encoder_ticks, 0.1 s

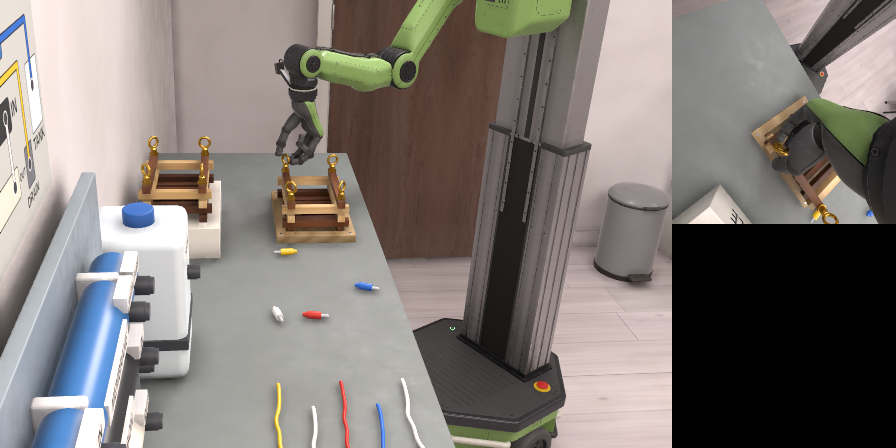R joints 35 -3 72 -106 -170, 599 -159 125, 59 -6 -80, -79 14 -60, 24, tips 15 27 125, 23 66 126, 6 66 125, -10 40 66. Torso joints 872. Base. Camera 1579 1264 784, -56 -70 -43, -79 61 5
2444,2017,2862,838,114,24,15,27,125,23,66,126,6,66,125,-10,40,66,872,0,0,2048

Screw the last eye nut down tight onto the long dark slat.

2443,2017,2864,836,115,8,16,37,125,21,59,126,4,58,126,-10,41,65,872,0,0,2048
